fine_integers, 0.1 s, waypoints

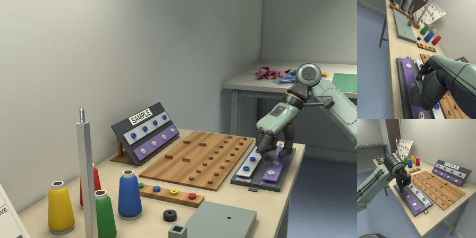R 498 -1 842, 0 0 -100, 65 76 0, 10, tips 22 34 129, 24 75 131, 8 52 85, -13 49 75. Camera 345 1061 1272, 38 -88 -28, -92 -39 -1
49822,-60,84163,10795,29502,-27,1035,2218,3388,12890,2372,7451,13104,846,5214,8493,-1318,4875,7543

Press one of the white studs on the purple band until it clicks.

49838,-52,84491,10768,29491,-38,1254,2217,3312,12899,2341,7717,13110,745,5224,8829,-1323,4869,7772
